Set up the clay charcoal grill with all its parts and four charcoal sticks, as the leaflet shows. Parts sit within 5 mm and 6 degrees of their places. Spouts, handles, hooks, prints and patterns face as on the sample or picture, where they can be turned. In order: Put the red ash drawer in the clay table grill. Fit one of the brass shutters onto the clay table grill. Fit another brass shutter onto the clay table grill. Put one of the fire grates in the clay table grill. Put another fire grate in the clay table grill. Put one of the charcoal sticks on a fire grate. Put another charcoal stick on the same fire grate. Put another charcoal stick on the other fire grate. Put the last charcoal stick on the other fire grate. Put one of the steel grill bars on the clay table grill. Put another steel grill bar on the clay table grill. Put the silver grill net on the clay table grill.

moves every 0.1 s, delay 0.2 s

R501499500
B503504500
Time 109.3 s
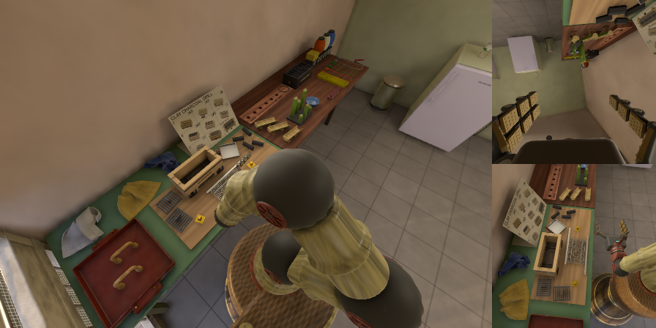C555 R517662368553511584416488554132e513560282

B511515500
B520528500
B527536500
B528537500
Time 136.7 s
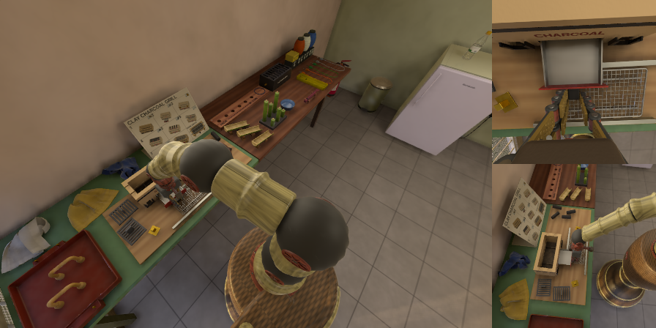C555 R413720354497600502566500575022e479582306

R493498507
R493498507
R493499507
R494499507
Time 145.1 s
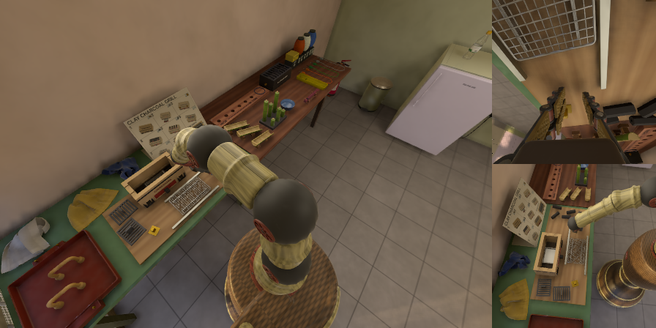C555 R454723401538587532437499578035e477589324

R502486500
R503482500
R509479502500501499500
R517480504501502498500
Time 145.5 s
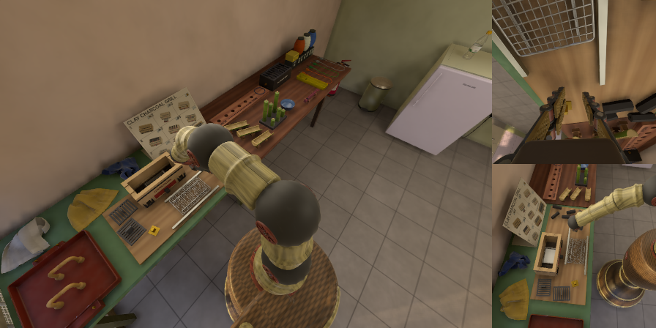C555 R454719401538587532437499578035e478587324

R525485507502503497500
R530491508502503496500
R531500510502503496500
R527507509502502497500
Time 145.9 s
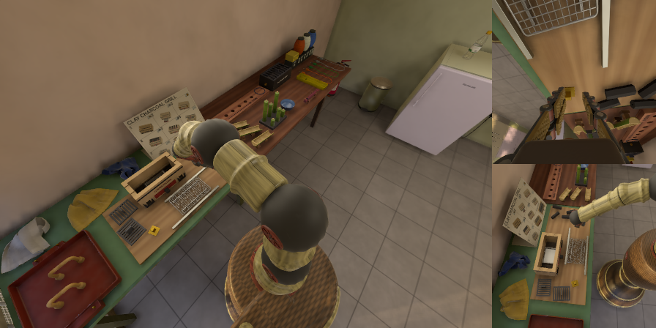C555 R461713403542585533439499580035e482583323

R521514507502501497500
R514515505
R509515503
R506513502
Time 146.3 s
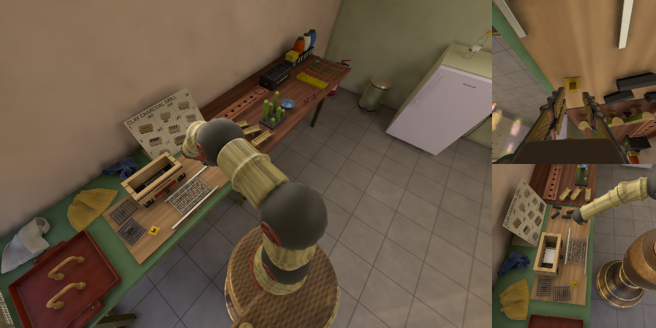C555 R471717407546582533441500581035e484585325

R503509501
R502505501
Re500510501
R501500499
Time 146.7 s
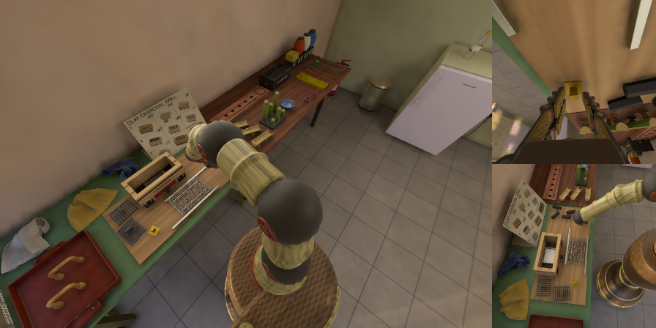C555 R473722408547582534441500581035e483588327

hold
R501499499
hold
hold
R501499499500501500472
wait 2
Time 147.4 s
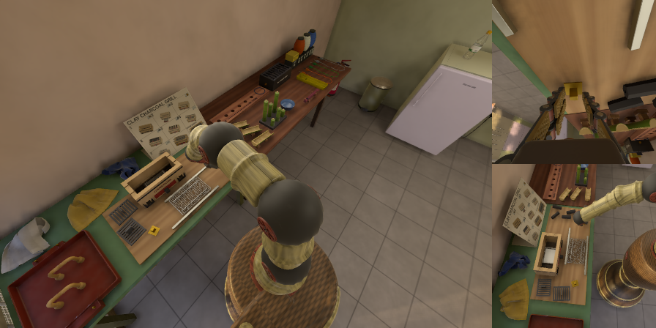C555 R473723408546582534441500581035e484590327

R501498500
hold
hold
hold
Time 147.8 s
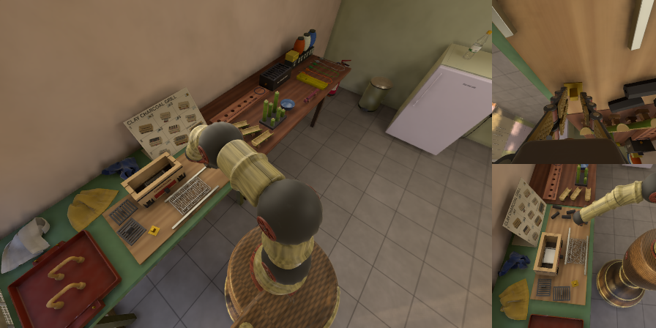C555 R473723408547582533442500582022e484590327

hold
R501496499
R501493499
R500488499500500501500
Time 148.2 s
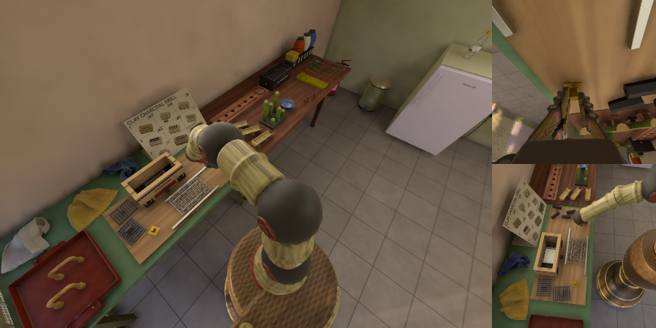C555 R473723408547582533442500582016e484590328

R499484499
R496481498500502504500
R493482496502503508500
R490485494503505512500
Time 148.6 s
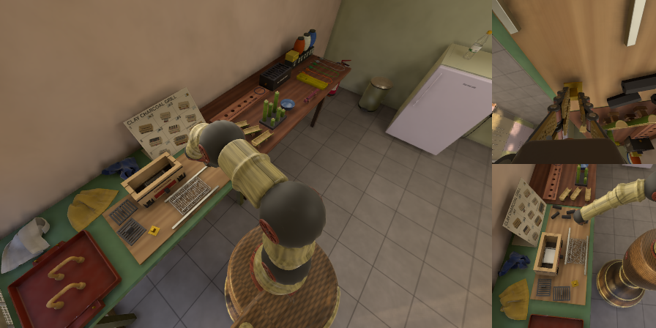C555 R473719408546582533442499581016e485587326

R488491492504507515500
R485495491504508517500
R484497491503508518500
R483497491503508518500
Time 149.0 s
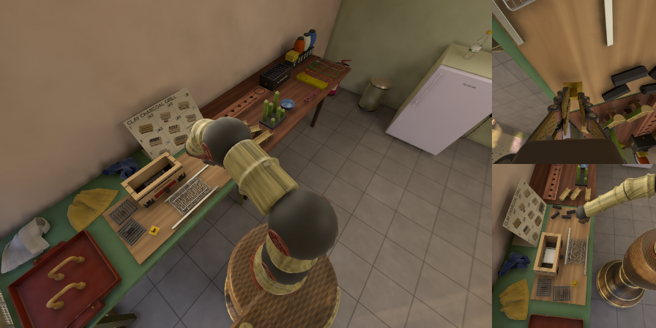C555 R469714406535587534448488585016e489581321

R484497491503509518500
R484497490502509518500
R484496490502509518500
R483497490502509518500
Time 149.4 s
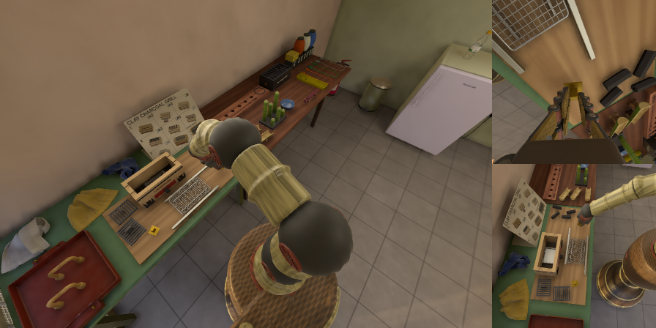C555 R461713402517592536464472589016e493577316

R483497491501510518500
R483497491501510518500
R483496491501510518500
R483496490501510518500
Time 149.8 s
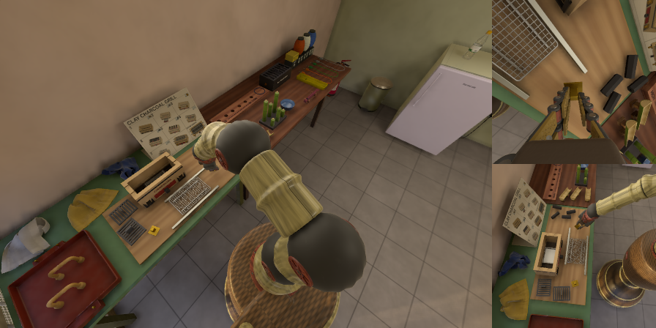C555 R454713399498593538485462591016e497575312

R483497489500510518500
R484497490500509516500
R487497492499507514500e499497501
R490497494500507511500
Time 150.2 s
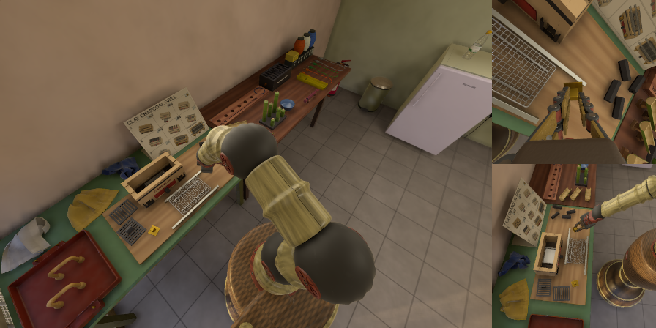C555 R446712395481589541508460591016e499573309

R489496495500507512500
R485498490499508514500
R483497489498508517500
R479497488498508519500
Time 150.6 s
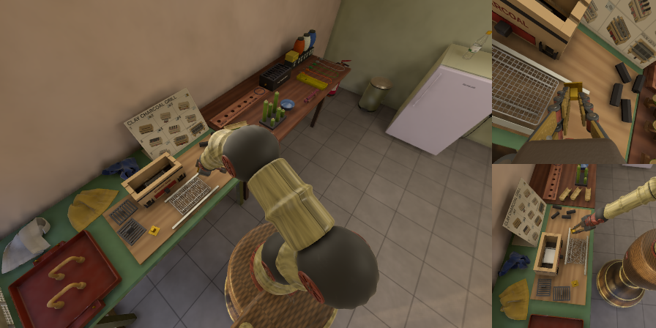C555 R441711393470585544525463589016e500573307

R481499488498509518500
R482495488498509518500
R482494488498509518500
R481497489498509518500
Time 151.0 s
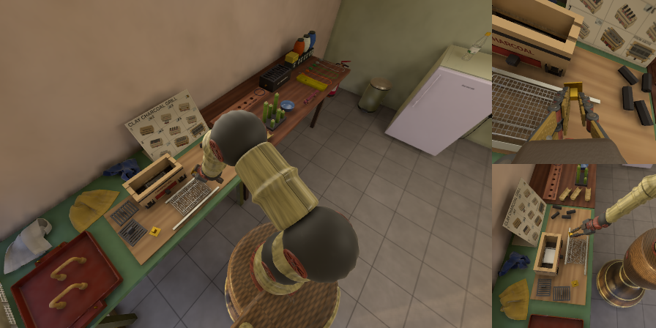C555 R434714388457577547544472585016e495570313

R481498491498509518500
R481499493498507516500
R482501495498505513500
R484504499499504510500
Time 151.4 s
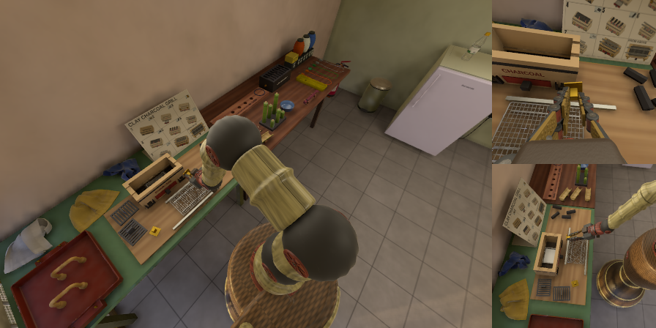C555 R425712385445565552560488579016e492573314

R487504502499502507500
R492504503500501504500
R496502504
R500502502
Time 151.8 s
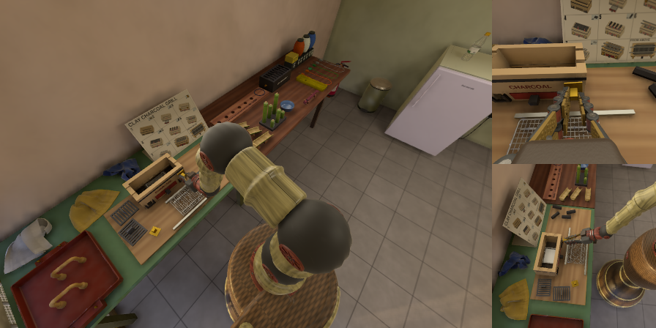C555 R418714384439558554566499575016e488579315

hold
hold
hold
R500498500
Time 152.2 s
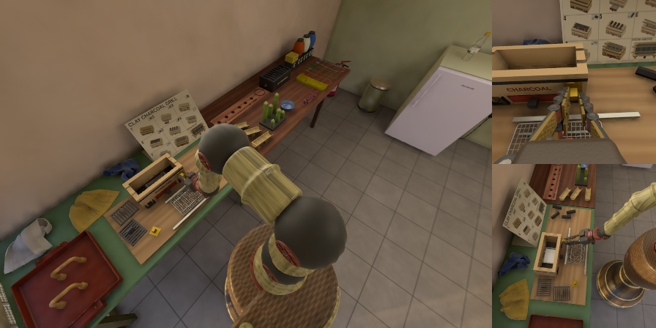C555 R417715385438557554566499575016e487581316

R499499500
R498500500500501500500
R498501500
R499502499
R501503499
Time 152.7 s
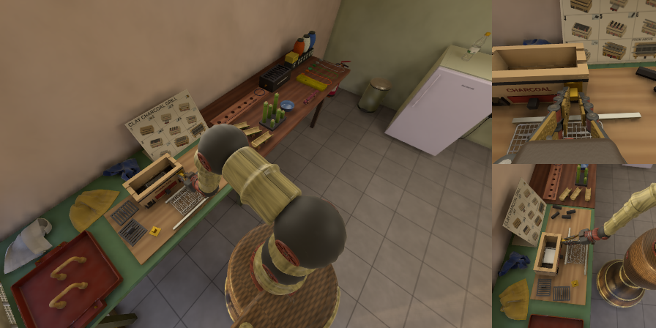C555 R416716385439557555566499575016e486581316

R502504499
R502504500
R502505500
R501497500
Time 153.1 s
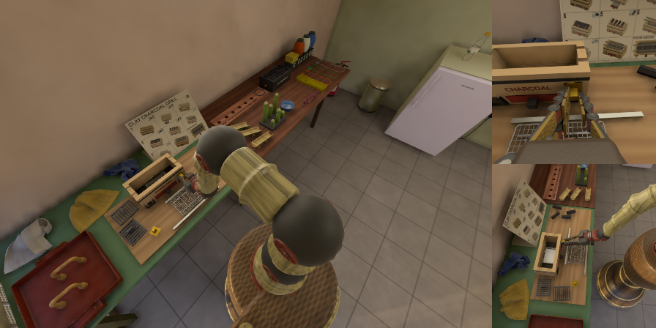C555 R415717385439557555567499575016e485582317

hold
hold
hold
hold
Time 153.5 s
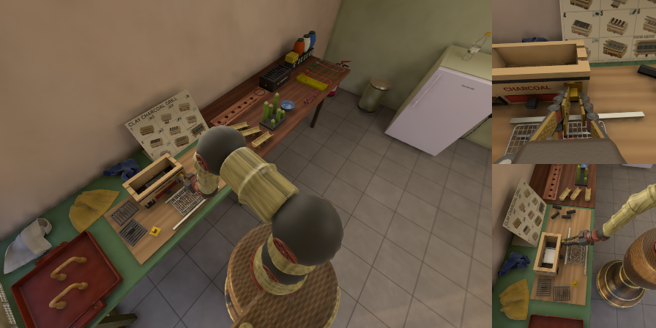C555 R416717385439557555567499575016e485582317

hold
R503496500
R504494500
R505493499500499500500
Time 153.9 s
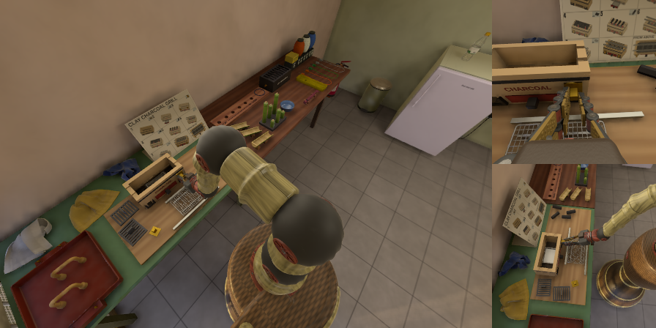C555 R415717385439557555567499575016e485582317

R504494499
hold
hold
R501498500
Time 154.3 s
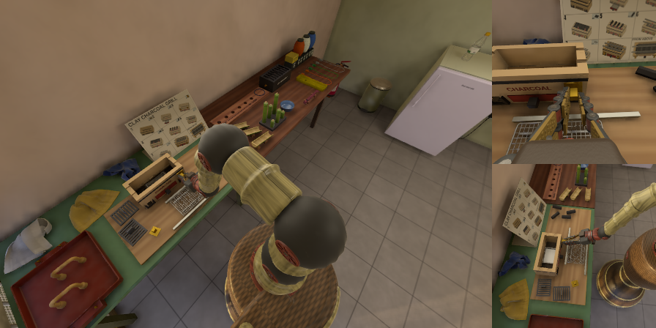C555 R416715385438557554566499575016e486581316

hold
hold
R500498500
R499499501
R498500501499501500500
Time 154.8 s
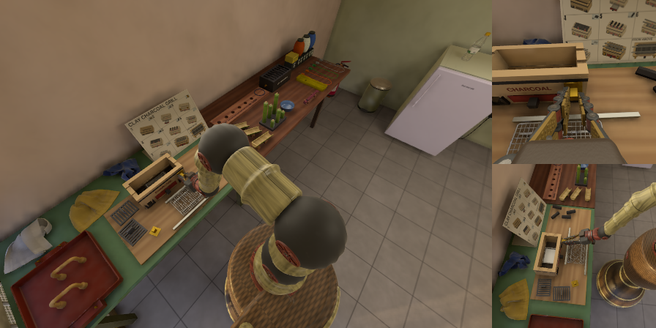C555 R417715385439557554566499575016e487580316

R499502500
R500503499
R501504499
R501504500
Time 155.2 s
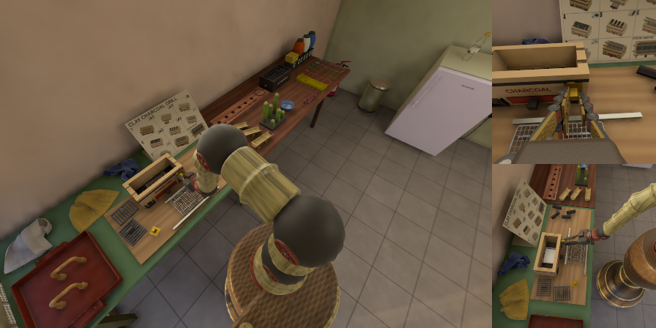C555 R415716385439558554567500575016e486581316

R502504500
R502504500
R502504499
R502503499
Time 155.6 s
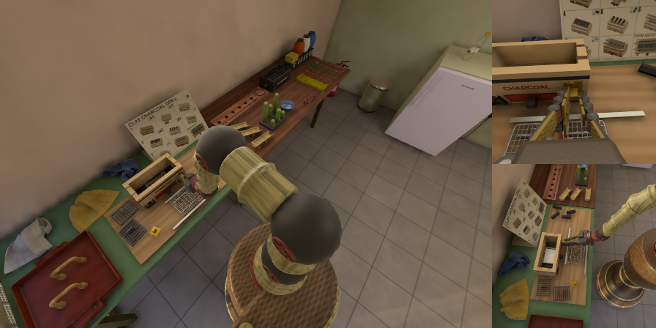C555 R415719385439557554566500575016e485583317

R502504499
R502504499
R502504499
R502504499
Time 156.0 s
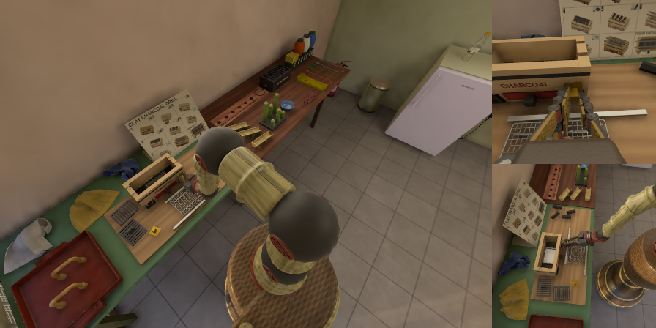C555 R415721385439557555566500575016e484584318

R502504499
R502503499
R502502499
hold
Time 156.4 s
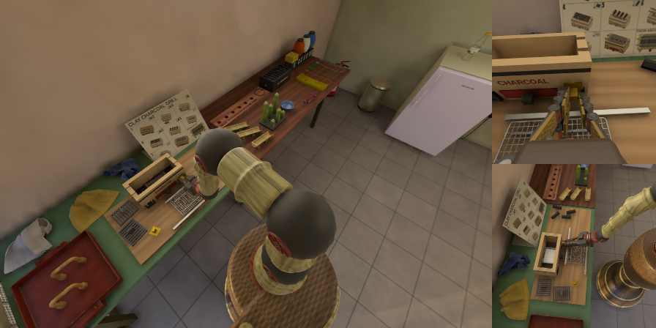C555 R415723385439557555566500575016e483586319

hold
hold
R502499499500500500516
hold
hold
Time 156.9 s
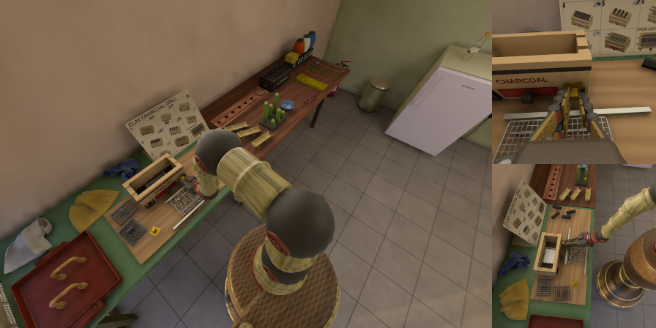C555 R415724385439557554566500575016e483587319

hold
hold
hold
R502496500
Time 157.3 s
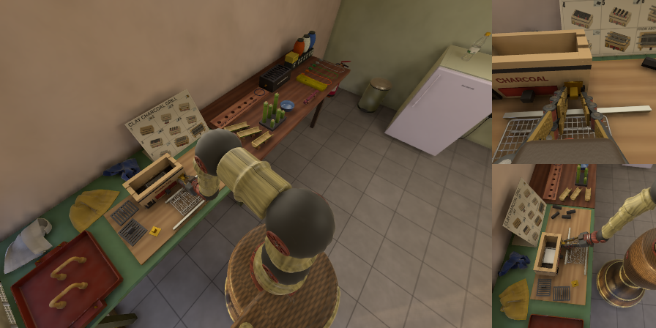C555 R416724385439557554566500575031e483587320

R504494498
R506491493
R507489487500499500500
R504486479499498499500
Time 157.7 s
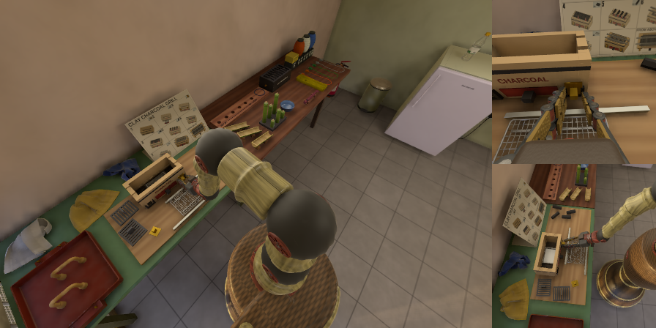C555 R416723384439557554566500575032e483586319

R500485470499496498500
R492486461499494498500
R485489454499492498500
R479491450499490498500
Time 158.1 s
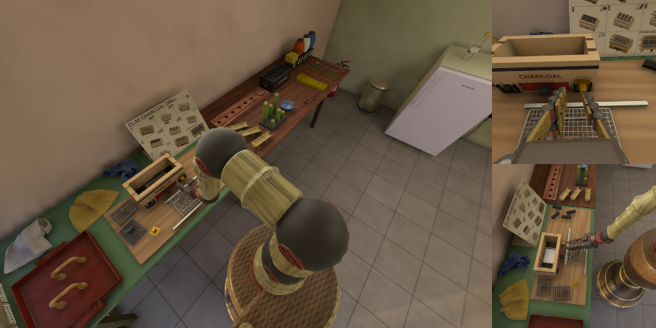C555 R417718374438559552564499577032e485581314

R477492447498489498500
R476492446498489498500
R476491446499489499500
R476492446499489499500
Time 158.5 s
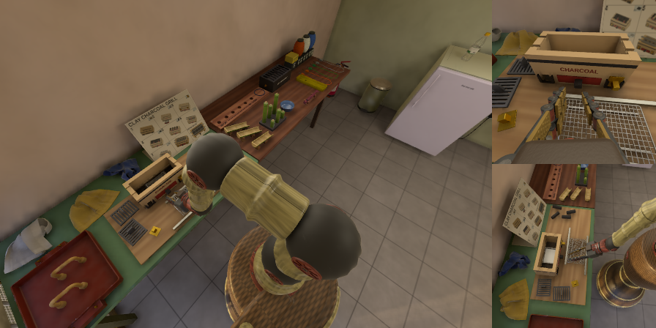C555 R408715354434562542553499585032e484575305

R477492447499489499500
R478492451498489499500
R481493457498491500500
R486494467499493500500
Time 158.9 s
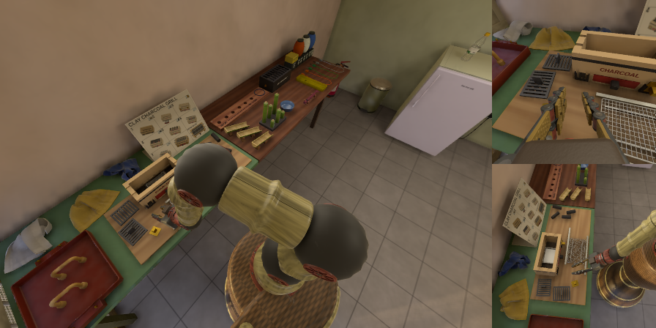C555 R398712333430564532540498592032e481572295

R491496478500495500500
R495497488500496501500
R499498495499498501500
hold
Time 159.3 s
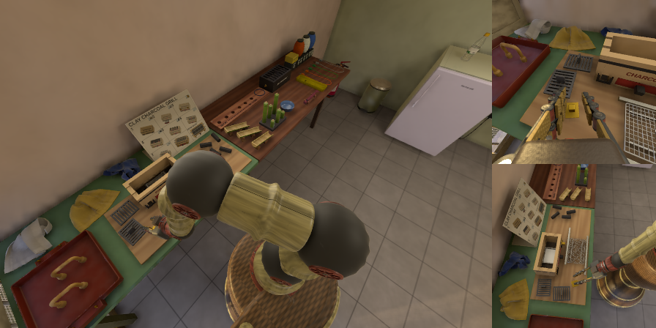C555 R392711321428564526532499595032e480570290

hold
R501498500
R501501500
R501507500
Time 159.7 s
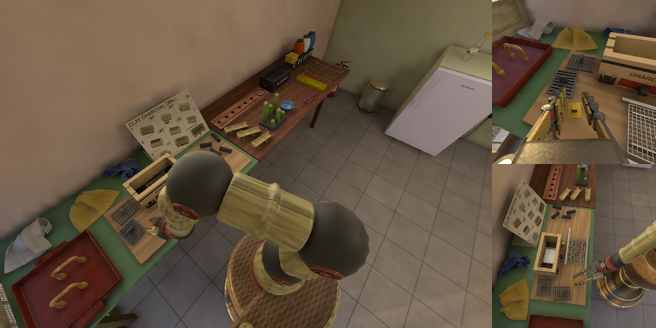C555 R392711320427564524531500595032e479570290

R501515499
R500523499
R500526499
R501524499
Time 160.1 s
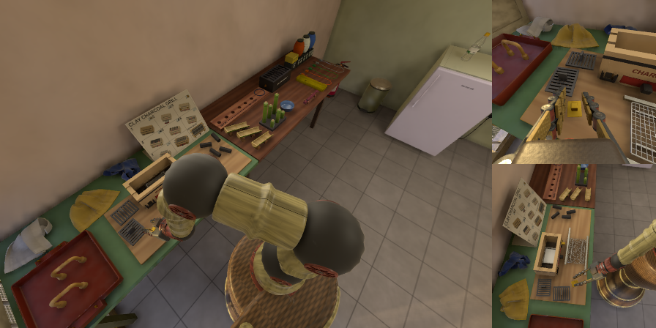C555 R391715320427564524531500595032e477573291

R502517499
R503509499
R502503500
hold
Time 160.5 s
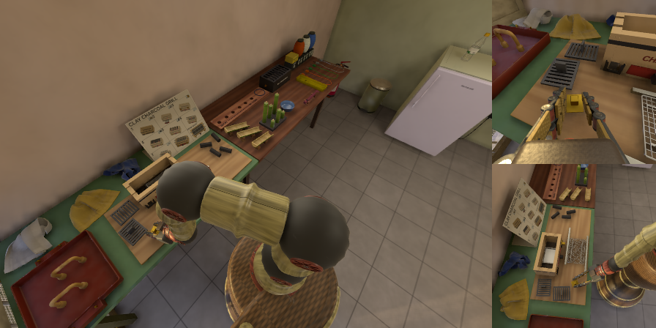C555 R391725319427564524531500595032e472581293

hold
hold
R501498500500500500475
hold
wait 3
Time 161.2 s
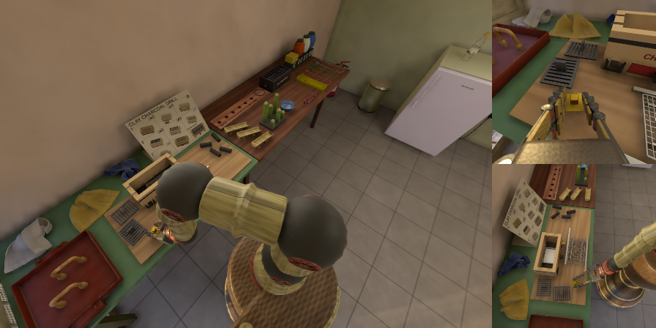C555 R391726320427564524531500595032e471582293

hold
hold
hold
hold
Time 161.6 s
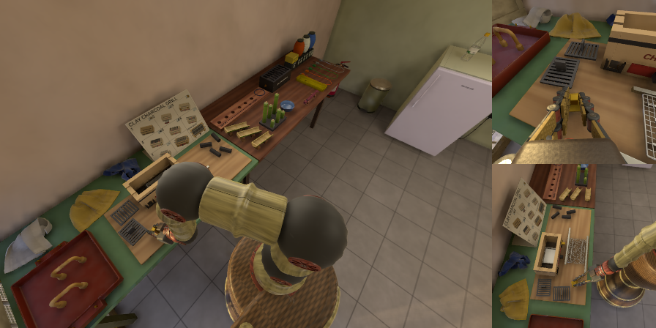C555 R391726320427564524531500595017e471582293

hold
Re502502499
R501495500
R501491500
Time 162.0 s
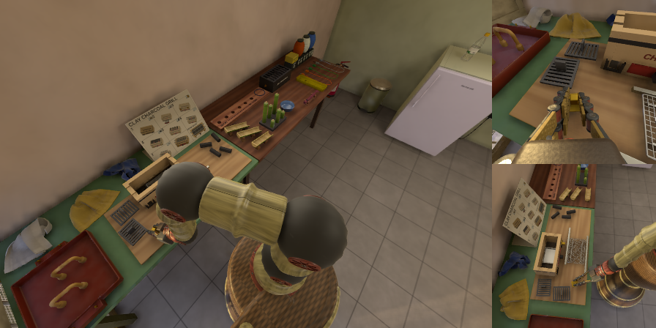C555 R391726320427564524531500595016e471582293

R501485500500499500500
R500483501501498498500
R500482502502495498500
R499482504504492498500
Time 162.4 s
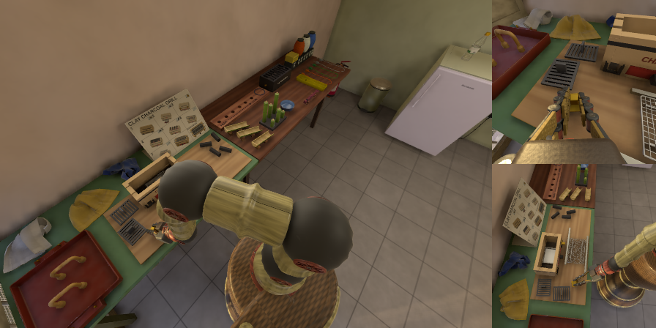C555 R391722319427564524531500595016e473579292

R500486506506489497500
R499491506507487495500
R499495506508486494500
R499495507509485494500
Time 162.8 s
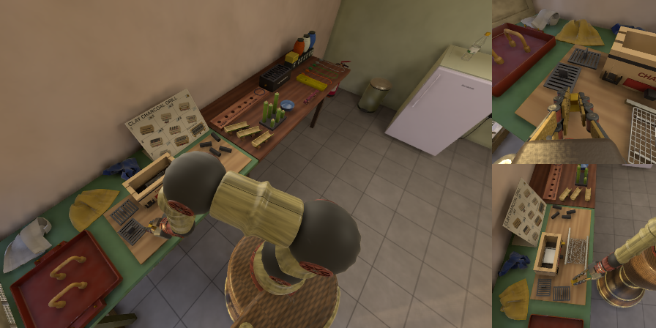C555 R391716321428566520520493598016e477573293

R500496507510484494500
R500496507510484494500
R500497506510485494500
R500496506511485494500
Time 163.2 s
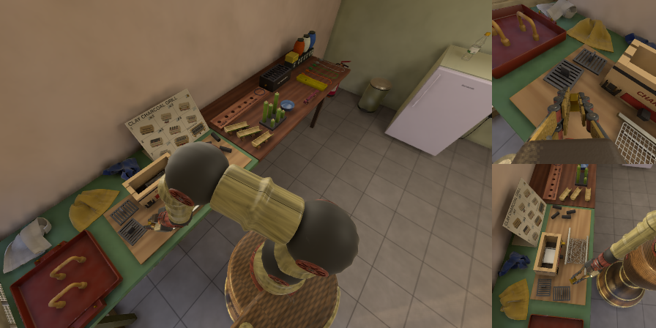C555 R390714324430570513498480598016e478571296

R500496506511485494500
R499496506511485495500
R499496506511485495500
R500497506511486494500
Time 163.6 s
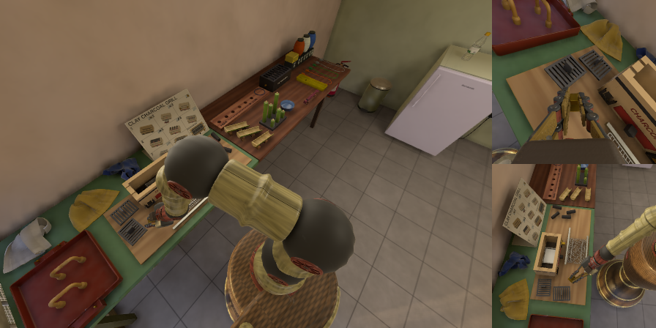C555 R390714326434575509475467591016e477569298

R500496506511486494500
R500496505511486495500
R500496506512485495500
R500497506512485495500
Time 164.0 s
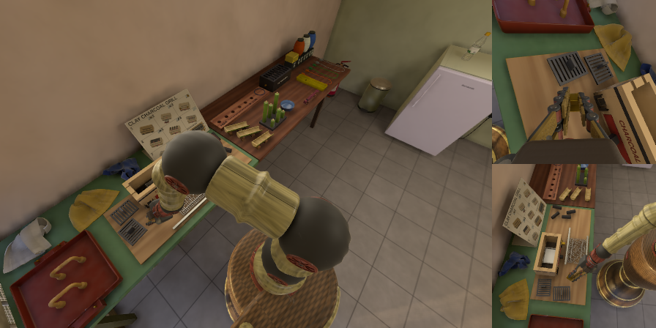C555 R389713329439579508454457577016e476568299

R500497505512486494500
R500496505512486495500
R499495506512486495500
R500497506512486495500
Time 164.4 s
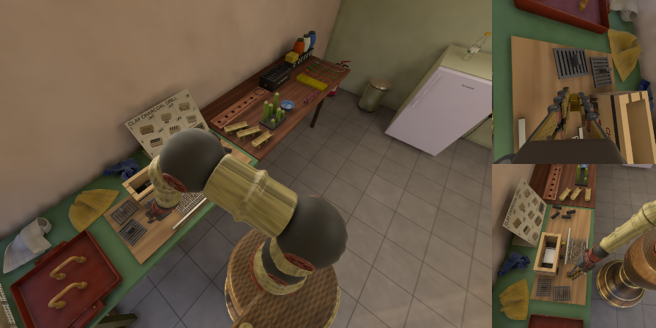C555 R389713331444582510436450558016e476567299

R500497506513487495500
R501497505513487495500
R500495505513486495500
R500496505512486495500
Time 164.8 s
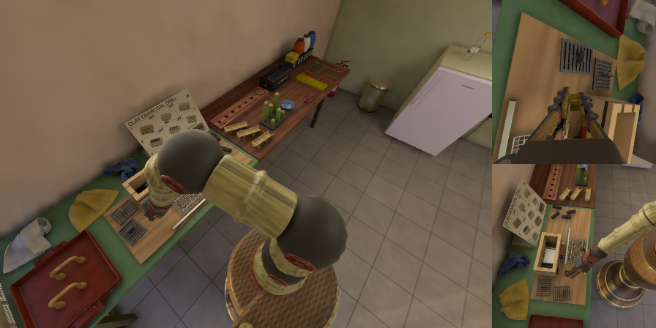C555 R388712334448585514423447535016e476567298

R499497506512486495500
R500498506513487495500
R500496506513487495500
R501496505513486495500
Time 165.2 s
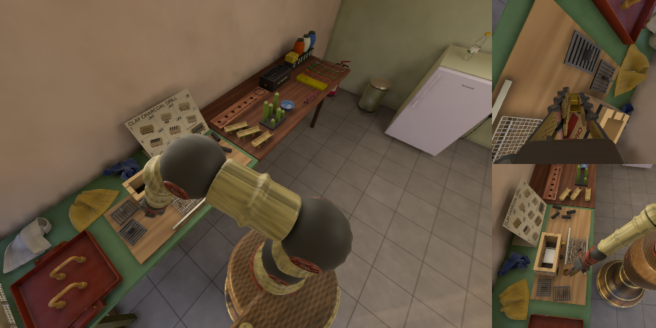C555 R387711336452586519414450509016e476568297

R500496506513486495500
R500497506513487495500
R499496506513487496500
R500496505513486496500
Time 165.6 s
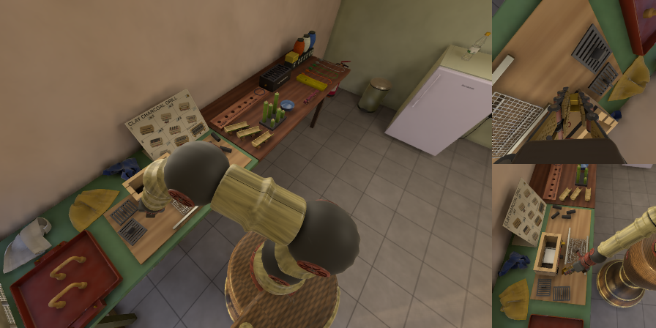C555 R387711339454585526411457483016e478570295

R501496505513486495500
R500496506513487495500
R499496506513487496500
R500497505513486496500
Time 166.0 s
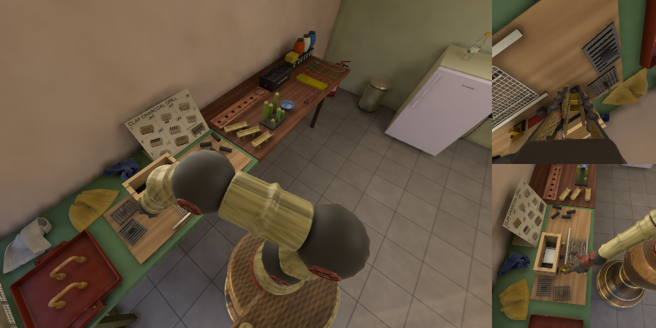C555 R386710341455583532414469459016e481573292

R500496506514486496500
R500496506513487496500e499507499
R499500507511488496500e495506501
R497503507509490497500
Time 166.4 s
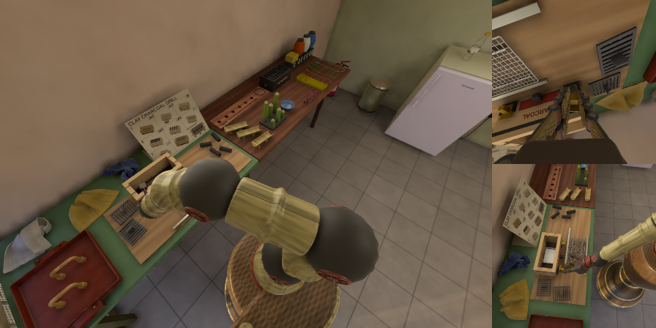C555 R386709344453579539423484439016e483577290

R498507506507493497500e492510503
R497505505505495498500e489507504
R497505504503497499500e489505505
R499506503e492507504
